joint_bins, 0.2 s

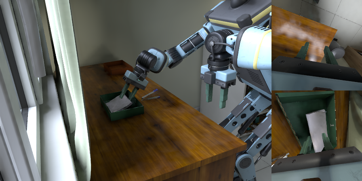R joints 87 6 -56 79 24 -80 -48, 666 -6 46, 57 12 -81, 79 17 58, 35. L joints 119 75 -83 133 93 -94 -102, 375 320 138, 0 0 -100, -34 94 0, 50. Torso joints 342. Base. Camera 728 992 492, -10 -92 -38, -99 14 -6

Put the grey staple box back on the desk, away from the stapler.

143 113 134 92 153 110 111 96 128 128 128 128 128 128 128 116 128 128 128 128
